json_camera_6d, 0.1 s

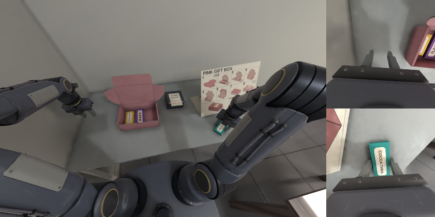R 366 114 685, 0 62 78, 73 54 -43, 53. L -410 35 604, -2 53 85, 98 -14 11, 40. Base. Camera 624, 0 -62 -79
{"right": {"position": [0.366, 0.114, 0.685], "rotation": [0.688, -0.571, 0.448, 0.726, 0.538, -0.428], "gripper": 0.053}, "left": {"position": [-0.410, 0.035, 0.604], "rotation": [-0.177, -0.836, 0.519, 0.984, -0.138, 0.113], "gripper": 0.040}, "base": [0.000, 0.000, 0.000]}

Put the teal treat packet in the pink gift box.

{"right": {"position": [0.366, 0.114, 0.684], "rotation": [0.688, -0.572, 0.447, 0.726, 0.538, -0.428], "gripper": 0.045}, "left": {"position": [-0.410, 0.035, 0.604], "rotation": [-0.177, -0.836, 0.519, 0.984, -0.138, 0.113], "gripper": 0.040}, "base": [0.000, 0.000, 0.000]}
